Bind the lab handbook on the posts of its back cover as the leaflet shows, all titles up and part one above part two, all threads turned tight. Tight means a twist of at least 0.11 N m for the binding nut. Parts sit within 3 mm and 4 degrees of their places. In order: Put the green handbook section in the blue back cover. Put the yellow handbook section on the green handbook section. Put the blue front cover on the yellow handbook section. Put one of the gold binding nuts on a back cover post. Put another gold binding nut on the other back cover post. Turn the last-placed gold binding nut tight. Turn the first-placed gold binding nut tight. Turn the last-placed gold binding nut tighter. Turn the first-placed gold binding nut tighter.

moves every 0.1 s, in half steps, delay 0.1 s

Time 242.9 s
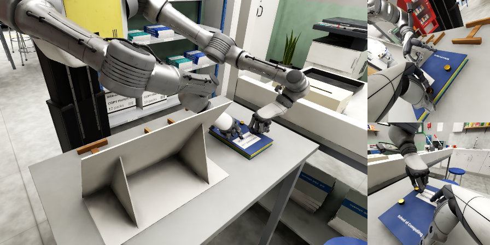C533 R550631438530585544581503441076t508487632i517611634m507547581r489543572e471544370 L582633438497600497595504530004t517464622i519435623m507451568r489454561e540563490

L497500503503498500500
L498500504503458500500t500502500i500500499
L498500504502420499500t500504500i500498499
L500498506500400500500i500497500
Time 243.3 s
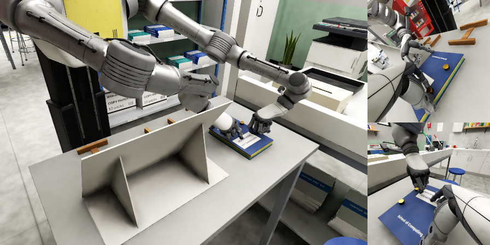C533 R550631438530585544581503441076t508487632i517611634m507547581r489543572e471544370 L582633438497600499594503533007t517466622i519434623m507451568r489454561e540563490

L498498504497396500500t500502500i500497500
L498498501497396500500i499498500m500501503r500501503
L498500501497396500500i499498500m500502507r500501506
L498498501497396500500t500501501m500502508r500503507
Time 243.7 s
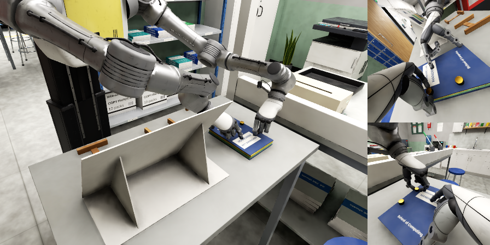C533 R550631438530585544581502441077t508486632i516611634m507547581r489543572e471544370 L582633439499600499550502586012t517469622i519430623m507451568r489454561e534578517

L497500503496396498500i500499501m500501508r500501506e429570558
L496500501496396498500m500500506r500501505
L496500498497396497500e417578495
L497498497499396498500
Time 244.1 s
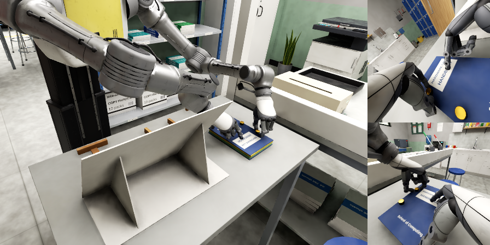C533 R550631438530585544581502441076t508486632i517611634m507547581r489543572e471544370 L582633440500600498479502598012t516469622i518429624m507453578r489456569e520591529

L496498498499406498500m500500501
L496500498500440497500
L499500498
hold
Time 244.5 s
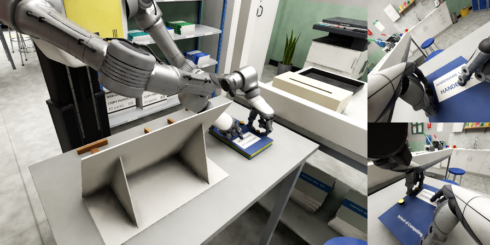C533 R550631438530585544581502441076t508486632i517611634m507547581r489543572e471544370 L582632440502600497426503567012t516469623i518429624m507453580r489457571e506604521

L500500500
hold
hold
hold
hold
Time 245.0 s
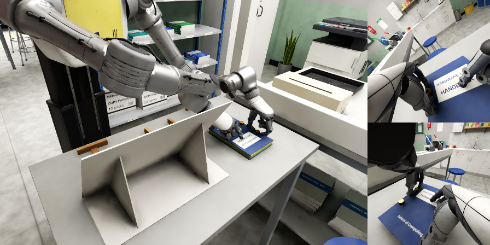C533 R550631438530585544581502441076t508486632i517611634m507547581r489543572e471544370 L582633440502600498426503567012t516469623i518429624m507453580r489457571e506604521

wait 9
L500500500500502500500t501498500i500502500
Lt501495500i500505500
Ri495486503 Lt501494500i500505500
L499498498500506500500t501494500i500505500
L500500497500544500500t500500499i500505500
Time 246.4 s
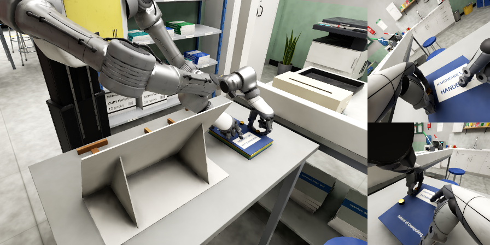C533 R550631438530585544581503441076t508487632i516611635m507547581r489543572e471544370 L582633440502600498426503568006t517466623i518433624m507453580r489457571e506604522

L502500499500588500500i500503500
Ri496487502 L503500500500612500500t501494498i501503498e592418543
L503500500498616501500t501489498i501506497m500500497r500500497
Ri496488502 L502500499500618503500t501487497i501509496e589416469
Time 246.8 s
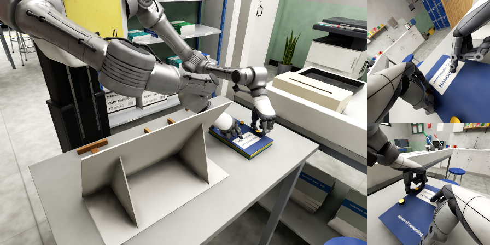C533 R550631438529585544581502441076t508487632i516611635m507547581r489543572e471544370 L582633440502600498488502599004t517465622i519436623m507453579r489456570e522589530

L500498497500618503500t501489497m500500496r500500497
Ri496487502 L499498496500620503500t501490497i502509496m500500497r500500497
Ri496486502 L499500496500620503500t501490497m500500497r500500497
L499500496500620503500t501490497m500500497r500500497
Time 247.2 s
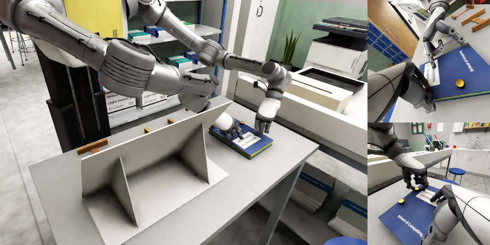C533 R550631438530585544581502441076t508487632i516611634m507547581r489543572e471544370 L582633439499600497566503575003t517463622i519435623m507453575r489456566e537573513

L499500496501612502500t501493498i501507497
L497498497501584502500t500498500i500503500m500500501r500500501
L497498500503550500500t500501500i500501500r500500502
L497498500503524500500t500502500i500501500
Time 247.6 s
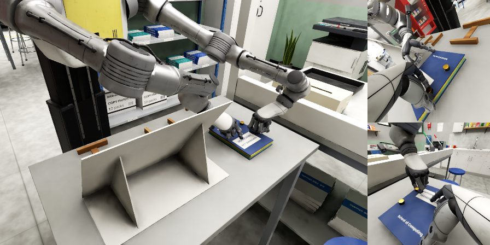C533 R550631438530585544581502441076t508487632i516611634m507547581r489543572e471544370 L582633439497600497596504527003t517463622i519434624m507453574r489456565e540563491

L497500503504502499500i500500499
L497500503503460500500t500502500i500499500
L498500504503418500500t500503500i500498499
L500500506500392500500t499504500i499496500
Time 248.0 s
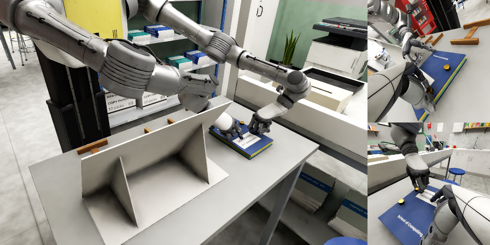C533 R550631438530585544581502441076t508486632i516611634m507547581r489543572e471544370 L582633439498600499588502547007t517466622i519433623m507453575r489456567e540566498

L500498506497384500500i499496500
Rt501508502i497487503 L498498504497382500500m500500502r500500502
L496500501497380500500t500501500m500500503
L494500500496382498500m500500504r500500503
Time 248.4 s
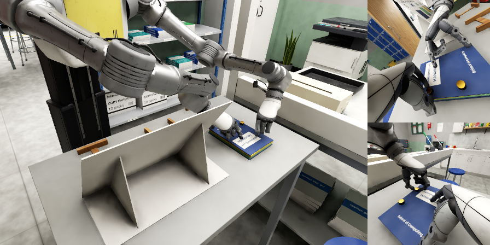C533 R550631438530585544581502441076t508487632i516611635m507547581r489543572e471544370 L583633440499600499536501593011t517469622i518429623m507453576r489457568e534578519

L496498501496382498500m500500504r500500503
L497498500496382498500t501496500i501504500e411584510
L497498497496384498500
L496500498497408497500t501496500
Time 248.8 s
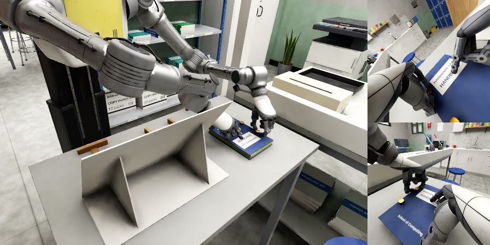C533 R550631438529585544581503441076t508487632i516611635m507547581r489543572e471544370 L582633440500600498455502589009t517467622i518430623m507453580r489457571e519593531

L496500498500446497500t500501500i500504500
L499500498500510497500t500501500i500504500
L502500499502572499500
L503500500502608499500i500504500e589418543
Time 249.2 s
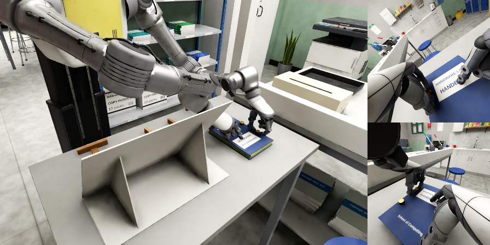C533 R550631438529585544581503441076t508487632i517611635m507547581r489543572e471544370 L582633439502600498446503584007t517467622i519435623m507453580r489456571e514597529

L503500500500616500500t500497499i500502499m500500499
L500500500498618501500t501493498i501505497m500500497r500500497
L500500500500618503500t501490497i502508496m500500496e578422434
L499498498500618503500t500492498r500500497
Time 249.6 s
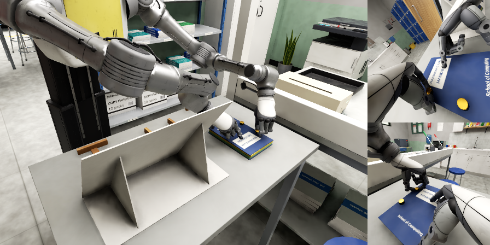C533 R550631438529585544581503441076t508487632i517611635m507547581r489543572e471544370 L582633440501600498516502599004t517465621i519435623m507453578r489456570e528583530

L497498497500618503500t500493498m500500497r500500497
L497498497500618503500t500493498m500500497r500500497
L499498498503616503500t500494499i501507498
L497496500503592503500t500498499i500503499m500501500r500500501
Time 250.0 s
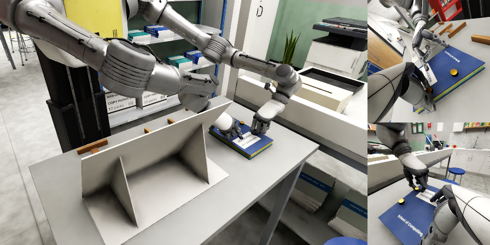C533 R550631438529585544581503441076t508487632i517611635m507547581r489543572e471544370 L582633439498600497589503546003t517463621i519435623m507453574r489456565e540566499

L497496500503558500500t500501500i500501500m500500502r500500502
L497498503503528500500i500500499
Lt500502500
Ri496486502 Li501500499
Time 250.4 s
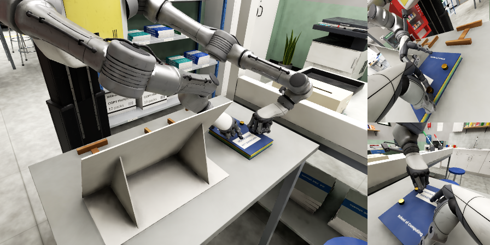C533 R550631438529585544581503441076t508487632i517611635m507547581r489543572e471544370 L582633439497600498598504521005t517465621i519433623m507453576r489456567e540559485

L497498503t499503500i500499499
Li500499499
hold
hold
hold
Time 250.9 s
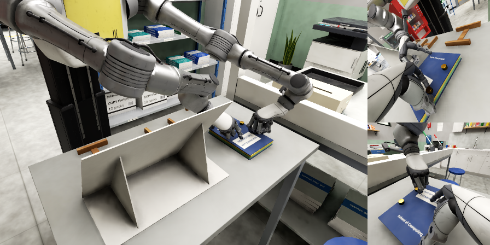C533 R550631438529585544581503441076t508487632i517611634m507547581r489543572e471544370 L582633439497600499598504521009t517467621i519431622m507453576r489456567e540559485

L497500500500480500500
L498500501500438500500
L498500504500402500500
L498498507499386498500m500500501r500500501
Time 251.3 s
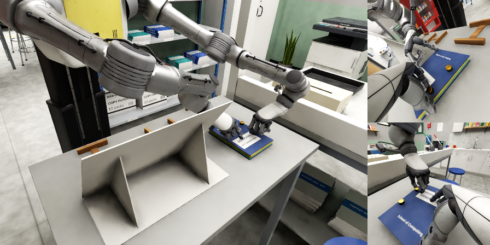C533 R550631438530585544581503441076t508487632i517611634m507547581r489543572e471544370 L583633439498600499583502555009t517467621i519431622m507453576r489456567e540567502

L497496505497382500500t500501501i500499501m500500502r500500502e460568647
L497498503497380500500t500502501i499498501m500500503r500500503
L497500500496382498500i499498501
L497500500496382498500m500500502r500500502
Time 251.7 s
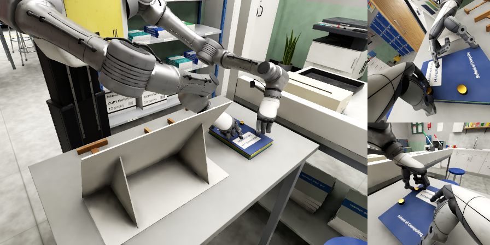C533 R550631438529585544581503441076t508487632i516611634m507547581r489543572e471544370 L583633440499600499525501597011t517468622i518430623m507453578r489456570e533577523

L494498500495382497500t500497500i500502501e418584536
Ri495486503 L496498498495382497500t501495500i501504500
L496500498497394497500
L497498497497426497500t501495500i501505500
